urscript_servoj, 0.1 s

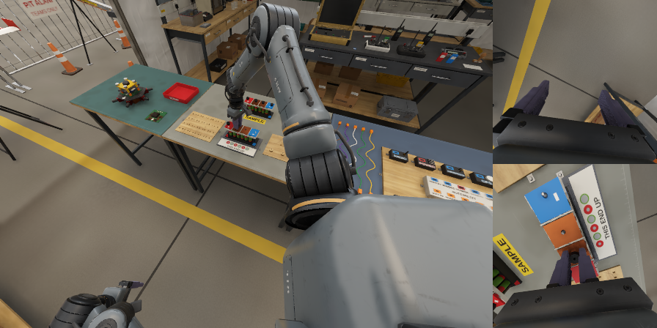R joints 151 56 136 82 -13 37 138, 268 -749 101, 0 0 -100, 53 85 0, 18. L joints 28 -8 -29 79 22 -108 9, 534 30 20, 0 0 -100, 0 100 0, 94. Torso joints 443. Base. Head -85 55. Camera 166 -72 716, 5 -57 -82, -100 -8 0
servoj([2.6427, 0.9821, 2.3671, 1.4361, -0.2346, 0.6446, 2.4086]) # right
rq_move(205) # right
servoj([0.4817, -0.1429, -0.5037, 1.3742, 0.3764, -1.8836, 0.1508]) # left
rq_move(0) # left
set_torso([0.443])
set_base([0.000, 0.000, 0.0000])
set_head([-1.4896, 0.9643])

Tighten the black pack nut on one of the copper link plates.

servoj([2.6419, 0.9814, 2.3674, 1.4367, -0.2344, 0.6438, 2.4076]) # right
rq_move(164) # right
set_base([0.000, 0.000, 0.0001])
set_head([-1.4879, 0.9640])
